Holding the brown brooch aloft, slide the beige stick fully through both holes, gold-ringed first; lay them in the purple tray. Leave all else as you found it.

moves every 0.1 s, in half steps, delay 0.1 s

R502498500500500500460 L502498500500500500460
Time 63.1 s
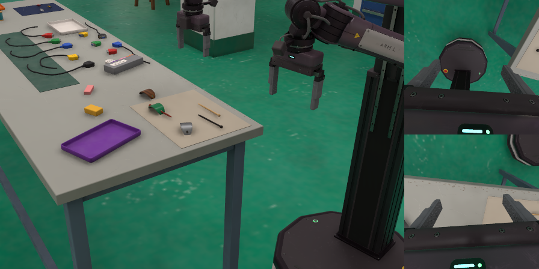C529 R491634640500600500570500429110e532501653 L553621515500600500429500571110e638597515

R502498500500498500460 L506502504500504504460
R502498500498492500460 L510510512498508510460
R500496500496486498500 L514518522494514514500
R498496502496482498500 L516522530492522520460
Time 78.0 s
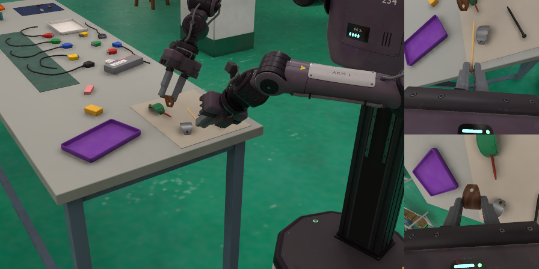C529 R474642562460581456575556535032e530539646 L497642523447567551585544530008e606594467

R533490446490512510500 L489490456494506512500
R526492460492510508500 L492492466496504508500
R518492474494506506500 L496492478498504506500
R510494486 L500494488
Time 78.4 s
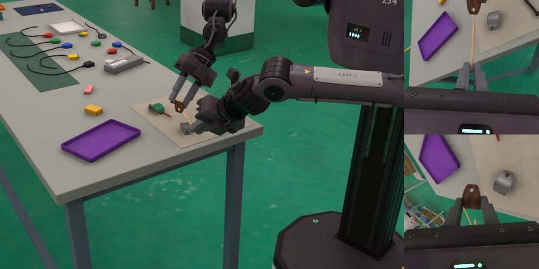C529 R482640549450573454573564522032e525550647 L494640512444565551582552524008e607592465

hold
R504498500500502500500 L502498498
hold
hold
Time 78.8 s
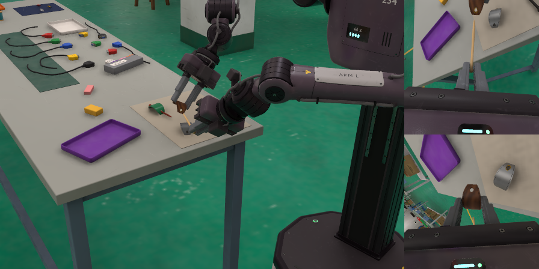C529 R483639548449572454573565521032e524551647 L493640511443564551581553523008e607592465

L502500508
L502500514500502500500
L500500516
L500500516
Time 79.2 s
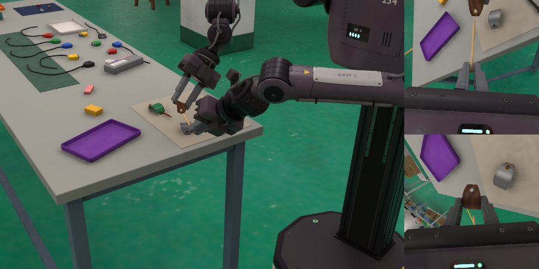C529 R483639548449573454573565521032e524551647 L493640513444564552582553522008e607592465

L500500516
L500498516
L498498516
L498498518
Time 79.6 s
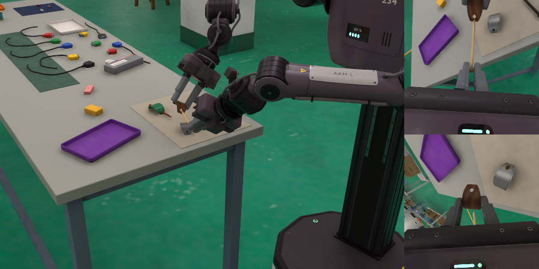C529 R483640548449573454573565521032e524551647 L492640516444565552582553522008e605592467

L498498518
L498498520
L498498524
L496498530
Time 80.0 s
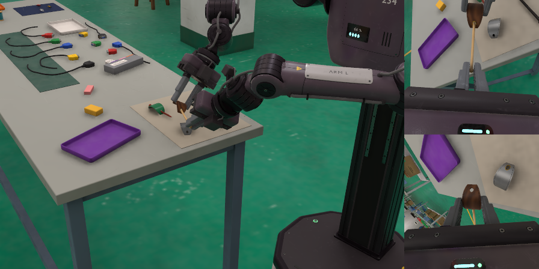C529 R483639548449573454573565521032e524551647 L491640521444565552582553522008e603592469

L496498532
L496498532
L496500528
L498500526
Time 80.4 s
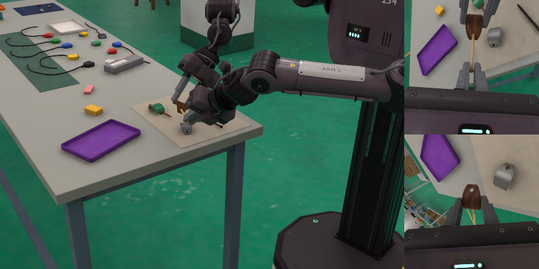C529 R483640548449573454573565521032e524551647 L489640528444564552582553522008e600593473

L498498524
L498498526
L496498530
L494498534
